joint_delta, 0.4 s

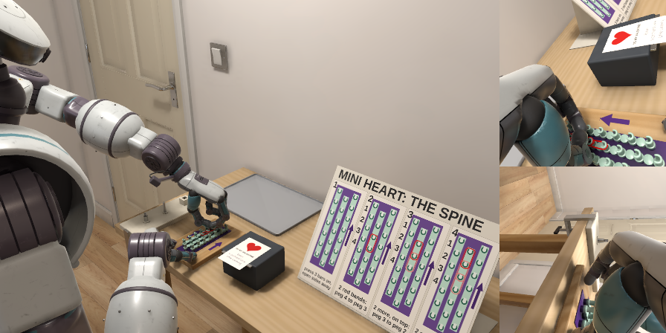R joints 25 14 -50 127 12 -54 -62, 462 191 29, 76 20 -62, -20 98 6, 43, tips 13 16 152, 21 103 153, 8 55 93. L joints 97 70 -101 123 51 -34 32, 579 214 48, 1 -7 -100, -79 62 -5, 0, tips 24 -49 133, 28 -63 135, 9 -56 79. Torso joints 475. Camera 20 -893 832, 48 76 -44, 83 -55 -5

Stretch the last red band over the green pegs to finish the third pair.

R504501499486508496499498t511499501i504496501m500500500 L561485441455768551157500t503483490i504516489m500500500
